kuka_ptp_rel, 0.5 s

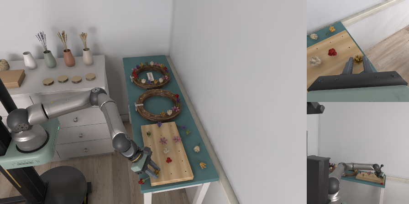R joints -21 87 -94 99 -57 -66 -58, 657 -319 58, 63 -32 -71, -46 -89 0, 28. Torso joints 439. Base. Camera 541 -793 928, 14 73 -67, 98 -17 2

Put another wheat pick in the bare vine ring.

PTP_REL {A1 -2.28, A2 -5.13, A3 -5.47, A4 -1.88, A5 -7.05, A6 -3.58, A7 3.54}
GRIP(26.1)
SET_torso({t1 1.7})
